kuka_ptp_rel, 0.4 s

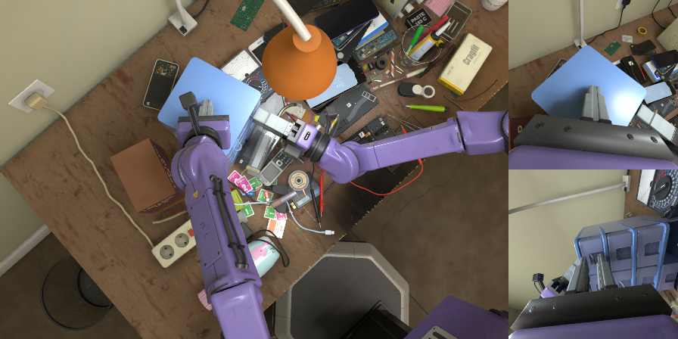R joints 71 50 72 102 145 -56 -126, 628 -145 175, 94 33 0, 0 0 -100, 19. L joints 117 -21 10 56 38 -25 143, 708 -69 220, 52 -43 -74, -64 -77 0, 0. Torso joints 742. Camera 484 6 1073, 8 -7 -99, -67 -74 0

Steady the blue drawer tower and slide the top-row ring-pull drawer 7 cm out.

R: PTP_REL {A1 -0.12, A2 -0.28, A3 0.01, A4 -0.51, A5 -0.45, A6 -0.02, A7 0.47}
R: GRIP(14.9)
L: PTP_REL {A1 -0.05, A2 0.00, A3 -0.02, A4 -0.08, A5 0.00, A6 -0.04, A7 0.02}
